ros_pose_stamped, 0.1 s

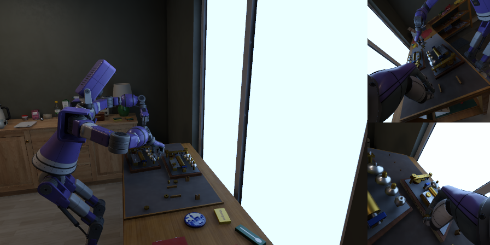R 513 -105 125, 2 1 -100, 90 43 2, 3, tips 15 33 124, 16 57 125, 7 45 63, -10 43 56. L 473 432 205, 0 0 -100, -17 99 0, 0, tips 15 -41 124, 23 -50 125, 6 -50 125, -10 -41 61. Base. Camera 317 -1503 748, 25 93 -27, 97 -26 0
right_pose: {position: {x: 0.5129, y: -0.1048, z: 0.1249}, orientation: {x: 0.534, y: 0.846, z: 0.009, w: 0.006}}
right_gripper: {position: 0.0027}
right_thumb: {thumb_x: 0.0153, thumb_y: 0.0333, thumb_z: 0.1238}
right_index: {index_x: 0.0162, index_y: 0.0568, index_z: 0.1254}
right_middle: {middle_x: 0.0069, middle_y: 0.0452, middle_z: 0.0632}
right_ring: {ring_x: -0.0101, ring_y: 0.0428, ring_z: 0.0557}
left_pose: {position: {x: 0.4734, y: 0.4323, z: 0.2046}, orientation: {x: -0.086, y: 0.996, z: 0.001, w: 0.001}}
left_gripper: {position: 0.0000}
left_thumb: {thumb_x: 0.0150, thumb_y: -0.0415, thumb_z: 0.1239}
left_index: {index_x: 0.0234, index_y: -0.0502, index_z: 0.1254}
left_middle: {middle_x: 0.0063, middle_y: -0.0500, middle_z: 0.1248}
left_ring: {ring_x: -0.0099, ring_y: -0.0410, ring_z: 0.0606}
base: {forward: 0.0000, left: 0.0000, turn_left: 0.000}

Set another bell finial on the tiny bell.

right_pose: {position: {x: 0.5048, y: -0.0565, z: 0.1289}, orientation: {x: 0.519, y: 0.855, z: 0.011, w: 0.008}}
right_gripper: {position: 0.0000}
right_thumb: {thumb_x: 0.0163, thumb_y: 0.0439, thumb_z: 0.1208}
right_index: {index_x: 0.0176, index_y: 0.0465, index_z: 0.1218}
right_middle: {middle_x: 0.0068, middle_y: 0.0444, middle_z: 0.0636}
right_ring: {ring_x: -0.0100, ring_y: 0.0421, ring_z: 0.0562}
left_pose: {position: {x: 0.4733, y: 0.4324, z: 0.2045}, orientation: {x: -0.086, y: 0.996, z: 0.000, w: 0.001}}
left_thumb: {thumb_x: 0.0152, thumb_y: -0.0453, thumb_z: 0.1229}
left_index: {index_x: 0.0227, index_y: -0.0477, index_z: 0.1245}
left_middle: {middle_x: 0.0058, middle_y: -0.0481, middle_z: 0.1240}
left_ring: {ring_x: -0.0099, ring_y: -0.0411, ring_z: 0.0606}
